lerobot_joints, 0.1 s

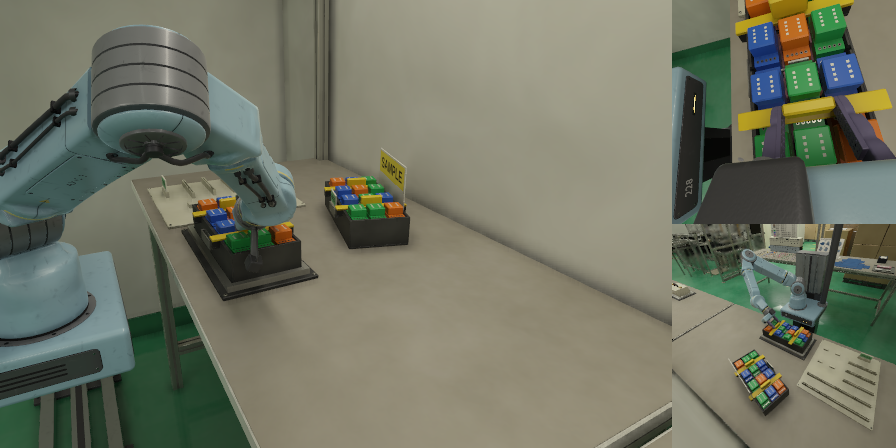R joints 67 60 68 132 -6 32 -110, 414 43 93, 0 82 -57, 100 0 1, 49. Torso joints 530. Base. Camera 167 -788 441, 45 81 -38, 88 -48 1
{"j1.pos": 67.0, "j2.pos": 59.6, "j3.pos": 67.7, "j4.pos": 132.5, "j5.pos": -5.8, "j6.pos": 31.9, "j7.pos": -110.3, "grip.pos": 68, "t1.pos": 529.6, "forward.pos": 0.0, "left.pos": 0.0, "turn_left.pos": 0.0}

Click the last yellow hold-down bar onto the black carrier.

{"j1.pos": 66.8, "j2.pos": 59.5, "j3.pos": 67.5, "j4.pos": 132.2, "j5.pos": -5.9, "j6.pos": 32.4, "j7.pos": -110.2, "grip.pos": 89, "t1.pos": 530.1, "forward.pos": 0.0, "left.pos": -0.1, "turn_left.pos": 0.0}
